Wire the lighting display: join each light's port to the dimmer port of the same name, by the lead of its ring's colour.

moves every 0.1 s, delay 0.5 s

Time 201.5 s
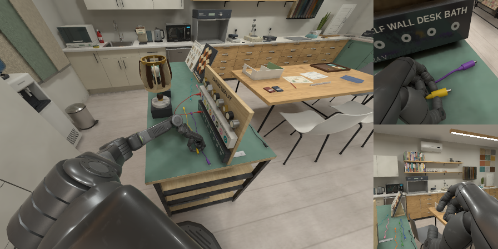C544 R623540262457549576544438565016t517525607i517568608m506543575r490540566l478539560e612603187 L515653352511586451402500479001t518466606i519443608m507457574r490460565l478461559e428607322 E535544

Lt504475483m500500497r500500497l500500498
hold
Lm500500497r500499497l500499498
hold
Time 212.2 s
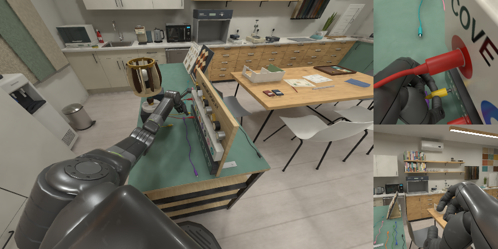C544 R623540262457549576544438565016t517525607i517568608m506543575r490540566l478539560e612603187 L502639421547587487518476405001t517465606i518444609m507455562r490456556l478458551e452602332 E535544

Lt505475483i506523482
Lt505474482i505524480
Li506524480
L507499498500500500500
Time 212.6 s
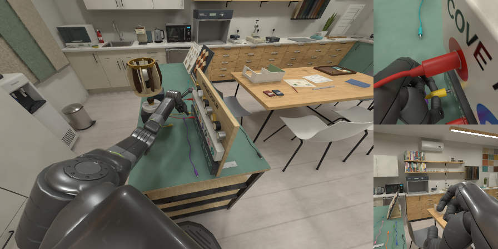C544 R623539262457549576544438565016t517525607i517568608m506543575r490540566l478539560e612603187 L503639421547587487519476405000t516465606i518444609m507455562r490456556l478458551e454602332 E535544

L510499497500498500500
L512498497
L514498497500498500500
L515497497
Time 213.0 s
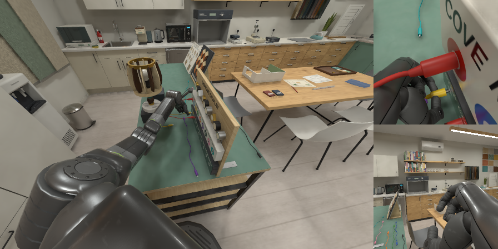C544 R623539262457549576544438565016t517525607i517568608m506543575r490540566l478539560e612603187 L503639421548587487519476405000t516465606i519444608m507455562r490456556l478458551e454602332 E535544

L516497497
hold
hold
L512498497500501499500
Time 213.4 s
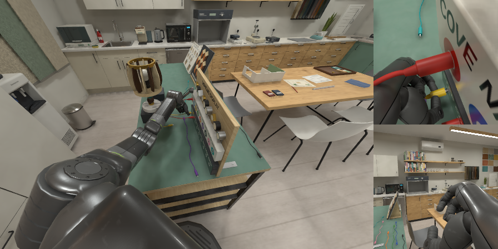C544 R623539262457549576544438565016t517525607i517568608m506543575r490540566l478539560e613603187 L504639421548587488521476405000t516464606i518444608m507455562r490456556l478458551e455603331 E535544

hold
hold
L504498499500503499500
L497498500500504499500
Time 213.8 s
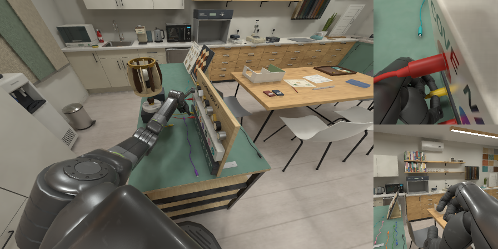C544 R623539262457549576544438565016t517525607i517568608m506543575r490540566l478539560e613603187 L506639421547587489523476406000t515464606i518443608m507455562r490456556l478458551e456603331 E535544

L496498500500504500500
hold
hold
hold
Lt503480487i504520486
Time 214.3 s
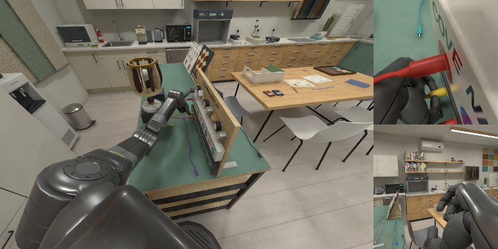C544 R623540262457549576544438565016t517525607i517568608m506543575r490540566l478539560e612603186 L505639421548587488521475405000t516464606i518443608m507455562r490456556l478458551e455602331 E535544

Lt501493496i502508496
Lt500501500i499500500
Li499499500
Lt499502500i499498500
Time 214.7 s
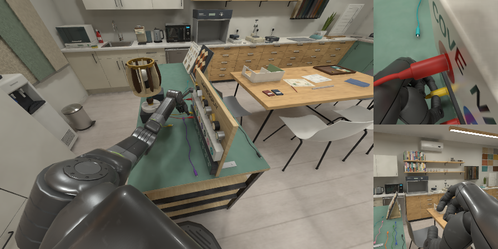C544 R623540262457549576544438565016t517525607i517568608m506543575r490540566l478539560e612603187 L504639421547587487519475405000t517464606i518443608m507455562r490456556l478458551e454602332 E535544

Lt500502499i500498499
Lt500506501i500494499m500501502r500501501l500501501
Lt500510501i499489499m500501506r500501502l500501503
Lt500507501i499492499m500500507r500502506l501501504
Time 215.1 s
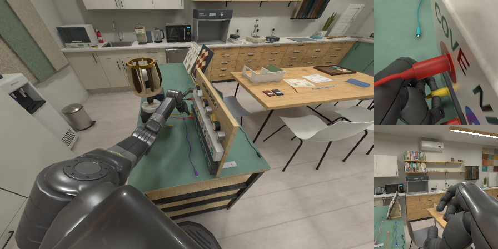C544 R623540262457549576544438565016t517525607i517568608m506543575r490540566l478539560e612603187 L504638421547587487519476405003t517466607i518441609m507455562r490456556l478458551e454602332 E535544

Lt500503499m499499507r500501504l501502506
Lm499500506r500502506l501501503
Li500501500m500501505r500501505
L499497500m500501503l500500502
L496490499501500500500
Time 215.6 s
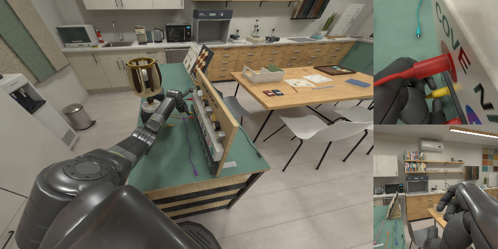C544 R623540262457549576544438565016t517525607i517568608m506543575r490540566l478539560e612603187 L504639421547587487519476405014t517473607i518433608m507456566r490457557l477459552e454602332 E535544

L491481498502499500500r500500501
L480474495504499499500
L470471491507498498500l501500501
L461476487508498498500
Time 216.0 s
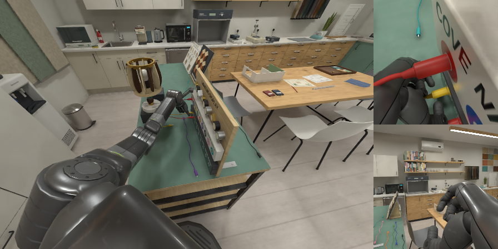C544 R623540262457549576544438565016t517525607i517568608m506543575r490540566l478539560e612603187 L504639421547587487519476405016t517475606i517432608m506456573r490460564l478460556e454602332 E535544

L457483483508497498500
L458490478506497499500l500501501
L462493472505497500500m500500501
L470495465503498502500
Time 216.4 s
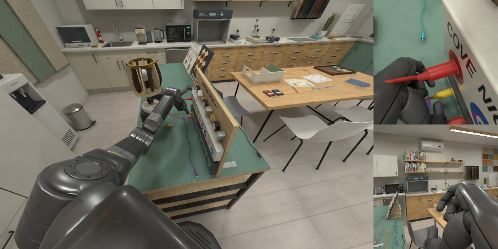C544 R623540262457549576544438565016t517525607i517568608m506543575r490540566l478539560e611603187 L499631420548587491520479404015t517474606i517432608m506456574r490460566l478460558e446604330 E535544

L477498460501498503500
L480504459499497505500
L479509461498497506500
L483513470497498505500
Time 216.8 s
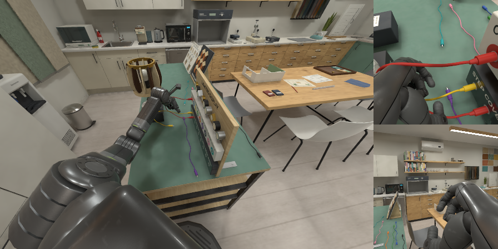C544 R623540262457549576544438565016t517525607i517568608m506543575r490540566l478539560e612603187 L483625414549587502524489403015t517474606i517432608m506456574r490460566l479461559e431609321 E535544

L490516482497499504500
L496510493
L500505498499500501500
hold
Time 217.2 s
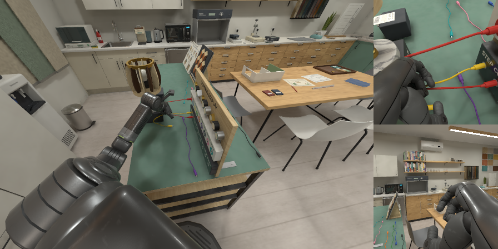C544 R623540262457549576544438565016t517525607i517568608m506543575r490540566l478539560e611603187 L474626399543590504527492404015t517474606i517432608m506457574r490460566l479461560e419613310 E535544

hold
hold
L499502500499503500500t500506500i499494500
L498504500498506500500t499511502i498489501
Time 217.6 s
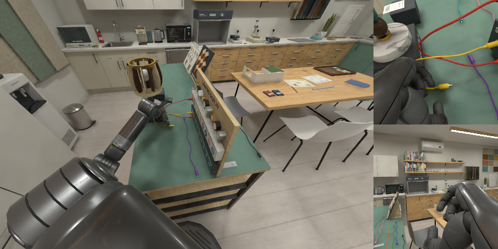C544 R623540262457549576544438565016t517525607i517568608m506543575r490540566l478539560e612603187 L471631392539592502529490405015t517474606i517432608m506457574r490460566l479461560e418614306 E535544

L496508500497510499500t498515510i498484510
L495510500497513499500t498515515i498483517
L494512500497515499500t500516515i500485515
L495511499497514500500t501519509i500485507
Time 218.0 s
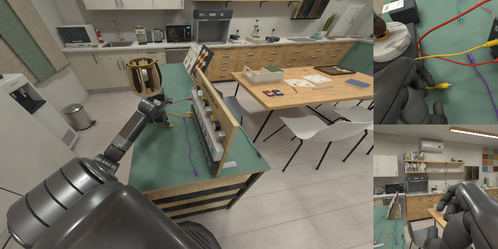C544 R623540262457549576544438565016t517525607i517568608m506543575r490540566l478539560e612603187 L471631392539592502528490405015t517475606i517432608m506457574r490460566l479461560e418614306 E535544

L496509499497511500500t502518503i501488501
L498505500498508500500t500512499i500489498
L499502500
Li500497499
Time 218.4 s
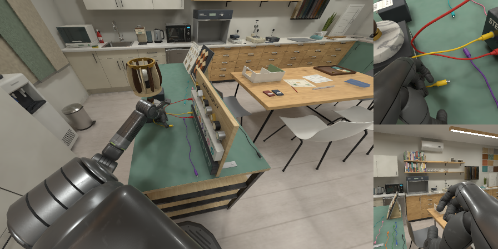C544 R623540262457549576544438565016t517525607i517568608m506543575r490540566l478539560e612603187 L470635392539592493514486402042t515491618i514412622m506456575r490460566l479461560e415612307 E535544

hold
L500500500
hold
hold
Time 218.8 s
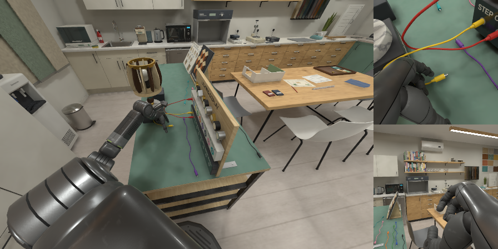C544 R623540262457549576544438565016t517525607i517568608m506543575r490540566l478539560e612603187 L468638391538591484500483402070t516511623i515397624m506456575r490460566l479461560e414610307 E535544

hold
hold
hold
hold
hold
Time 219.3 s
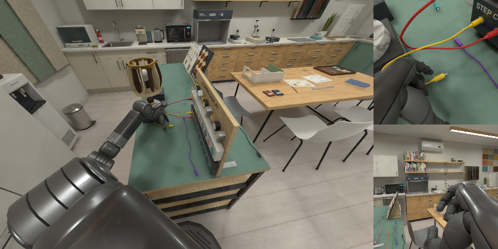C544 R623540262457549576544438565016t517525607i517568608m506543575r490540566l478539560e612603187 L468638391538591484500483402071t515512623i515395624m506456575r490460566l479461560e414611307 E535544

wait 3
L500500500
L501506502500499500500
L502513505500497501500
L503519506500496501500
L502521505500496500500
L501518503
L500513501500499500500
hold
Li500499500
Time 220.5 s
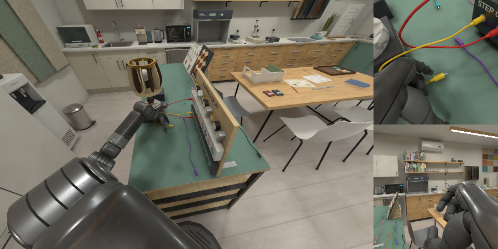C544 R623540262457549576544438565016t517525607i517568608m506543575r490540566l478539560e612603187 L469642392538591485502483402072t515512623i515395624m506456575r490460566l479461560e416612307 E535544

L500503500
L500503500
hold
hold
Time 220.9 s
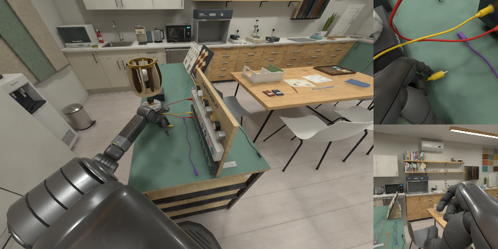C544 R623540262457549576544438565016t517525607i517568608m506543575r490540566l478539560e612603187 L469647394538591486505483402071t515512623i515395624m506456575r490460566l479461560e417614306 E535544

L500503496t499490501i499504501
L500503492t499485501i499509501
L501503489498500500500t500485499i499512502
L501504488t500487493i499513502
L501505487497500500500t501487484i499516496
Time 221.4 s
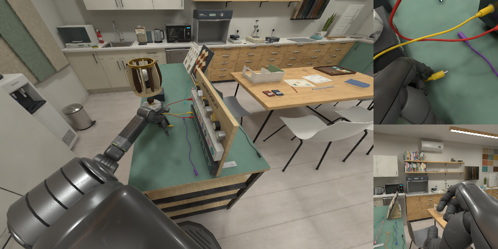C544 R623540262457549576544438565016t517525607i517568608m506543575r490540566l478539560e612603187 L469648394538592487505484401071t515512623i516395624m506456575r490460566l479461560e417614306 E535544

L501505487t501489485i499516493
L501503491t501491489i499516488
L500499496500501499500t502490495i501513486
L500493500502503498500i501511490
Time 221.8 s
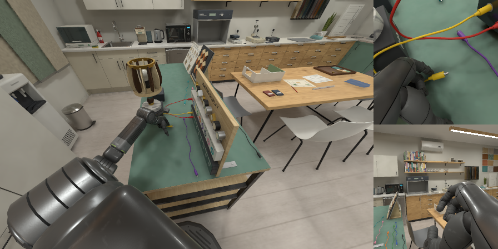C544 R623540262457549576544438565016t517525607i517568608m506543575r490540566l478539560e612603187 L469648391538592487505484401054t515497623i516399624m506456575r490460566l479461560e416614304 E535544

L500492500503504497500i502511495
L500491500503504497500i501509499
L500491501504504497500t500498500i501505500
L500492503504504497500i500503500
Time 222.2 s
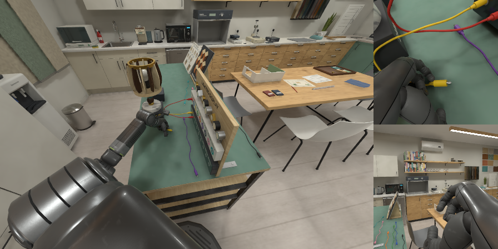C544 R623540262457549576544438565016t517525607i517568608m506543575r490540566l478539560e612603187 L469649387538591486505482402031t516483607i515417615m506456575r490460566l479461560e415615302 E535544

L501493504503504497500i500501500
L501496506503504497500t500501500i501503499m500500499l500500499
L501499508503504497500t500494498i501508497m500500497r500500498l500500498
L500501508504504497500t500499500i500499500m501500500r500500501l501500500
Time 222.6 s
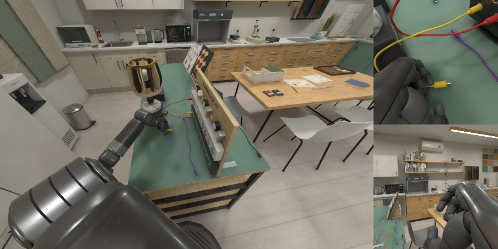C544 R623540262457549576544438565016t517525607i517568608m506543575r490540566l478539560e612603187 L469646387541590488500486401018t517476606i517431608m506456575r490460566l479461560e413615300 E535544

L501502508504504497500i499498501m500500501r500500501
L501503507503504496500l500500501
L501503507503504496500
L501502506503503497500t500501500
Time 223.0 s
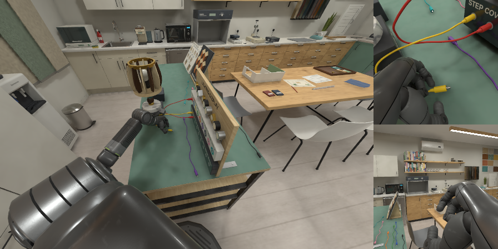C544 R623540262457549576544438565016t517525607i517568608m506543575r490540566l478539560e612603187 L470644389544589489494491401015t517475606i518433607m506456574r490460566l478461559e413614301 E535544

L501501504502502498500
hold
L500500500500501500500
L500500500
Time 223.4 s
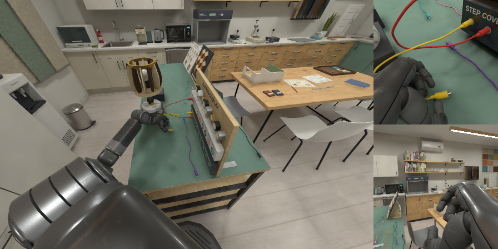C544 R623540262457549576544438565016t517525607i517568608m506543575r490540566l478539560e612603187 L470645392547588491488496401014t517474606i517433608m506457574r490460566l479461560e414614301 E535544

hold
hold
L501505501500502500500
L503511502501504500500
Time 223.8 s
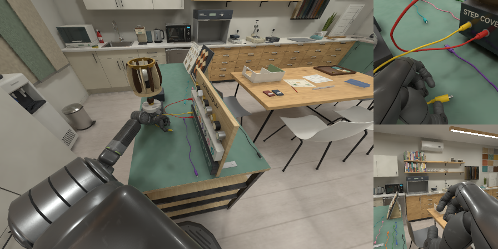C544 R623540262457549576544438565016t517525607i517568608m506543575r490540566l478539560e612603187 L470645394549587491485499401015t517474606i517432608m506457574r490460566l478461560e414615302 E535544

L504517502501506499500
L503518502501506499500
L501516501500504500500
L501511500500502500500
L500505500
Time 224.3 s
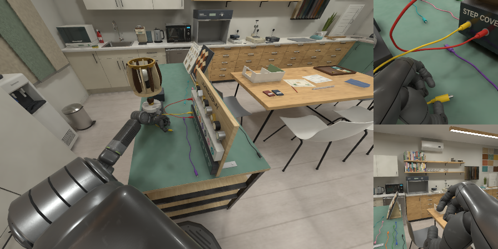C544 R623540262457549576544438565016t517525607i517568608m506543575r490540566l478539560e612603187 L471647394549587491483499401015t517474606i517432608m506457574r490460566l478461560e415615302 E535544

L500502499i500499500
hold
hold
hold
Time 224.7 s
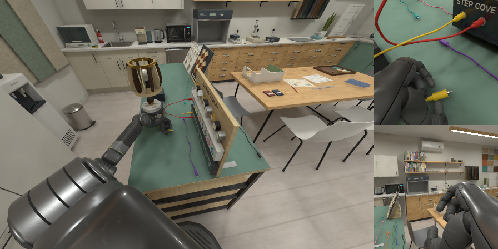C544 R623540262457549576544438565016t517525607i517568608m506543575r490540566l478539560e612603187 L472653394549587488477500403015t517474606i517432608m506457574r490460566l478461560e416616303 E535544

Lt500496501i500504501
hold
Li500505500
Lt500497500i501505500
Li501505500
Lt499498500i500505500
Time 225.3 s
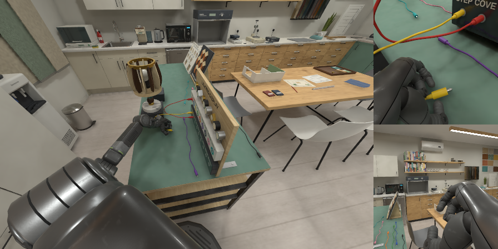C544 R623540262457549576544438565016t517525607i517568608m506543575r490540566l478539560e612603187 L472654394549586488476500403014t518474606i517432607m506457574r490460566l478461560e417616303 E535544

Lt499498500i500505500
Lt499497500i500505500
Lt499496500i500505500
Lt499500500i500501500
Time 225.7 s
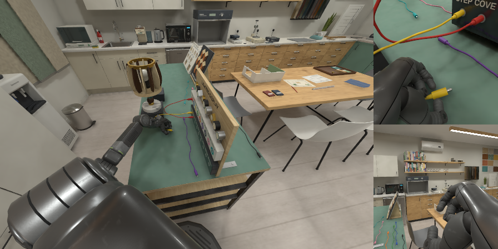C544 R623540262457549576544438565016t517525607i517568608m506543575r490540566l478539560e612603187 L472654394549586488476500403007t518470606i518438608m506457574r490460566l478461560e416616303 E535544

L500502500t501491496i502508495m500500498r500500498l501500499
Lt502482489i504517488m500500497r500500497l501500497
Lt503475484i505522483m500500497
Li505522484m500500497r500500497
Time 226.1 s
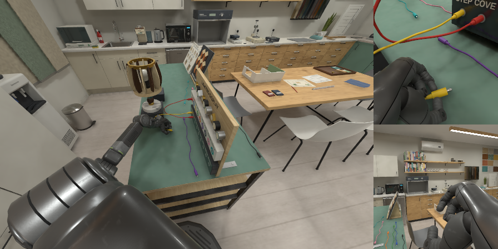C544 R623540262457549576544438565016t517525607i517568608m506543575r490540566l478539560e612603187 L472654394549586488476500403003t518468606i518443608m506457574r490460566l478461560e416616303 E535544

Lt503476485m500500497r500500497l501500497
Lm500500497
Lm500500497r500500497
Lm500500497r500500497l500500498
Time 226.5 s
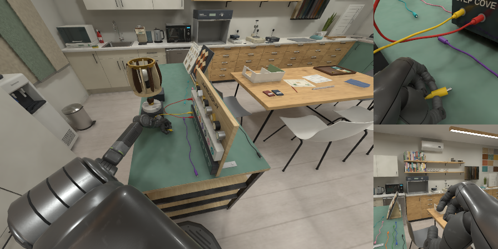C544 R623540262457549576544438565016t517525607i517568608m506543575r490540566l478539560e612603187 L472654394549586488476500403000t518465605i519444607m506457572r490460564l479461557e417616303 E535544

hold
Lt503476483i506523483m500500497r499499497l500499498
hold
L500499500
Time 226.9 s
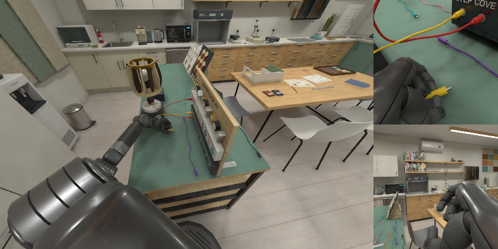C544 R623540262457549576544438565016t517525607i517568608m506543575r490540566l478539560e612603187 L472654394549586488476500403000t518465606i519444607m506456567r491460560l479461554e417616303 E535544

L500489500497497502500t503476484m500499498r500499499l500499499
L502476500495495503500
L508459501492492504500t502479487i505521486r500499499l500499499
L516450500489490504500t502483490i504517489m500499498r500499498l500499498
L521445501488488505500t501486492i503515491
L525446500487488505500t502484490i504517489m500499499r500499499l500499499
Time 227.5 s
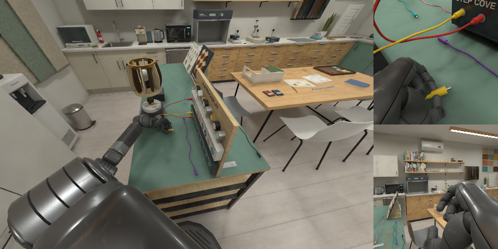C544 R623540262457549576544438565016t517525607i517568608m506543575r490540566l478539560e612603187 L472653394548587487477499403000t518464606i519444607m506456564r490459557l479460552e416615303 E535544

L527448501487488504500t502481488i504519487r499498500
L530450501487489503500t503479486i505521485m500500501l500500501
L535457502487489502500t503477484i505523483
L539466503487490502500t503476483i506524482
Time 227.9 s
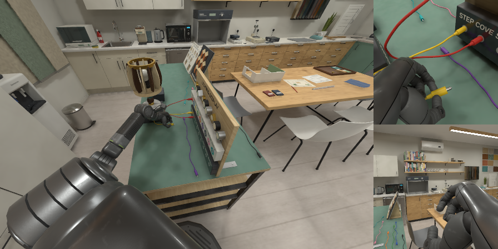C544 R623540262457549576544438565016t517525607i517568608m506543575r490540566l478539560e612603187 L477635394545587482490485402000t518465606i519444608m506455562r490458555l478458550e416610311 E535544

L536483504489492501500
L529497504492494501500
L516504502t502478485i505522484
Lt502481488i504519487
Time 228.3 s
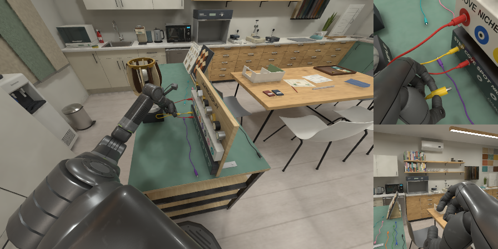C544 R623540262457549576544438565016t517525607i517568608m506543575r490540566l478539560e612603187 L488616394545586474507468405000t518465606i519444608m506455562r489456555l478458550e427602325 E535544

Lt501485492i503515491m500500499r500499499l500499499
Lt501489494i503512493r500500499l500500499
hold
Lt501488493m500500501r500501500l501501501
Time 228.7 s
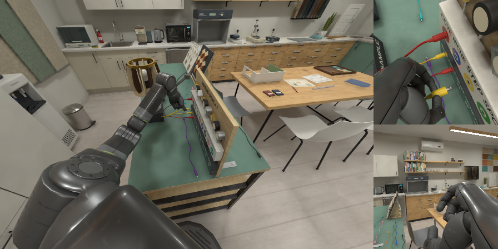C544 R623540262457549576544438565016t517525607i517568608m506543575r490540566l478539560e612603187 L499613395546583468515458411000t518465606i519444608m506455562r489456556l478458551e438599332 E535544

hold
L499499499
L498499499
hold
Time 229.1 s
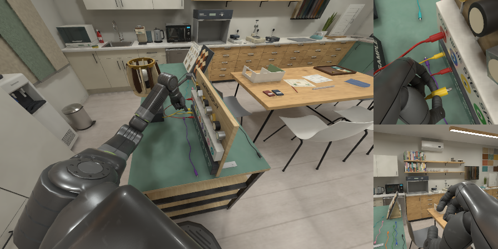C544 R623540262457549576544438565016t517525607i517568608m506543575r490540566l478539560e612603187 L500613395546583469515458411001t518465606i518444608m506455561r490456555l477458550e439599332 E535544

hold
hold
L504498501499500502500
L508496501499500504500
L511496502499500504500
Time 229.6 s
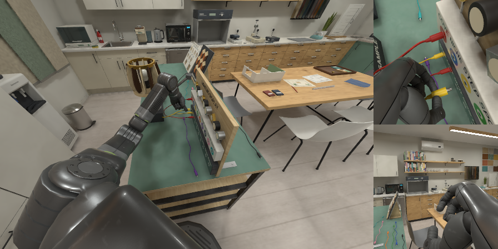C544 R623540262457549576544438565016t517525607i517568608m506543575r490540566l478539560e612603187 L499613395546583469515458411001t518465606i518444608m506455562r490457555l478458551e438599332 E535544

L510497502500500503500
L509498501
L508498501
L506499500
L505499500
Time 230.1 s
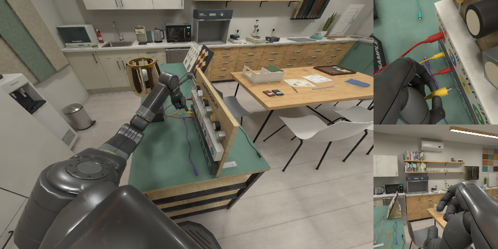C544 R623540262457549576544438565016t517525607i517568608m506543575r490540566l478539560e612603187 L501612395543584468517458411001t518465606i519444608m506455562r490457555l478458551e442597334 E535544

L505499500
L505499500
L505499499t502485492i503515490
L506498499500499500500t503483490i504517488
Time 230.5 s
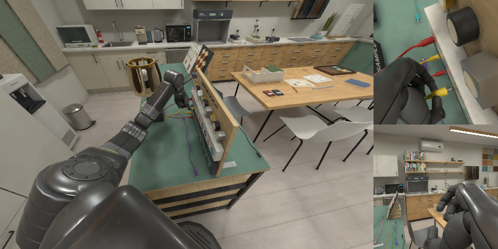C544 R623540262457549576544438565016t517525607i517568608m506543575r490540566l478539560e612603187 L505612396542585468517458411001t518465606i519444608m506455562r490457555l478458551e445597335 E535544

Lt504480488i505519486
Lt504478487i504521485
Lt505476484i505522483
Lt505475483i506523482
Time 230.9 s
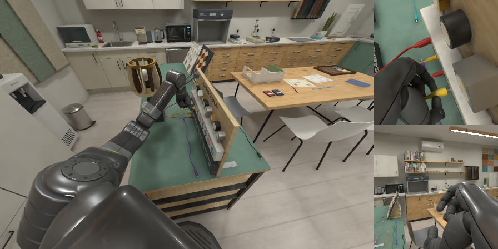C544 R623540262457549576544438565016t517525607i517568608m506543575r490540566l478539560e612603187 L506612396542585468518458411001t517465606i519444608m506455562r490457555l478458551e446596335 E535544

hold
L505499499
L508498498500499500500
L511498498
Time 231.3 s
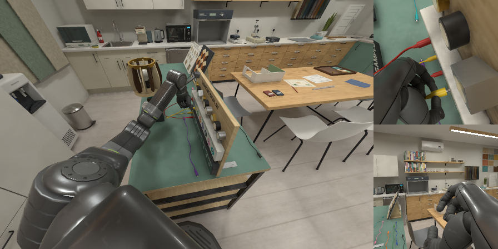C544 R623539262457549576544438565016t517525607i517568608m506543575r490540566l478539560e612603187 L507612396542585468519458411001t517465606i519444608m506455563r490457555l478458551e447596335 E535544

L513497498500499499500
L514498498500499499500
L514498498
L514497498501500500500
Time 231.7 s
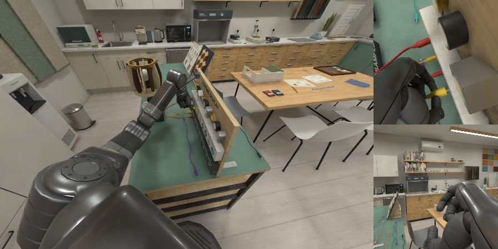C544 R623539262457549576544438565016t517525607i517568608m506543575r490540566l478539560e612603187 L507612396542585468520458412000t516465606i519444608m506455563r490457555l478458551e447596335 E535544

hold
hold
L510498498
L509498498
